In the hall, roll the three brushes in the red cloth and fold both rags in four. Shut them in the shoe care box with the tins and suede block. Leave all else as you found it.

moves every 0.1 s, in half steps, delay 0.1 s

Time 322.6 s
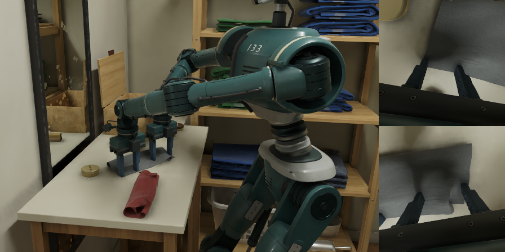C517 R477634583499600499570501571069e501555650 L452634546500600500569500573050e496556490

R503488495500498498507
R506482489
R510482479500500500504
R511486473
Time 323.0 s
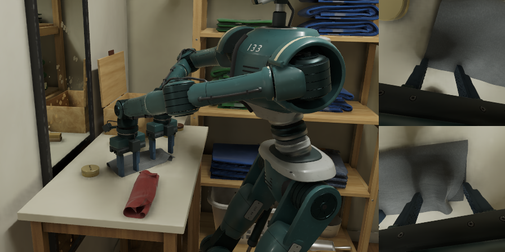C517 R478631582500600499569501572078e500555650 L452634546500600500569500573050e496556490

R510492471
R507496474
R501500477500500500494
R494500483
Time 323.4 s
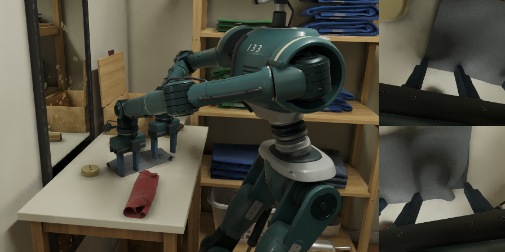C517 R480630576500600500569500572078e496557646 L452634546500600500569500573050e496556490

R491500488500500500491
R490498490
R490498490500500500486
R492498491
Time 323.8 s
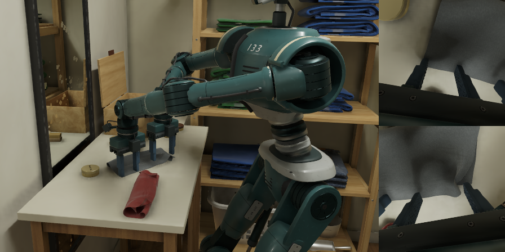C517 R478630573500600500569500572078e494558644 L452634546500600500569500573050e496556490

R492500493500500500485
R492500493
R492500493500500500496
R494500493
